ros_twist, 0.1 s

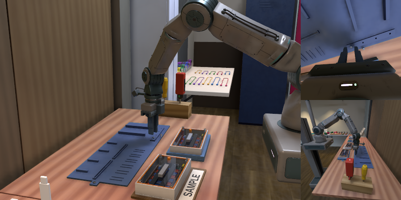R 580 -182 42, 0 0 -100, -32 -95 0, 22. Base. Camera 326 1020 470, 21 -95 -24, -98 -21 0

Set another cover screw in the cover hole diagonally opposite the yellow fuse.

twist: {linear: {x: 0.005, y: -0.002, z: -0.047}, angular: {x: 0.00, y: 0.00, z: 0.00}}
gripper: {position: 0.022}
cmd_vel: {linear: {x: 0.000, y: 0.000}, angular: {z: 0.00}}
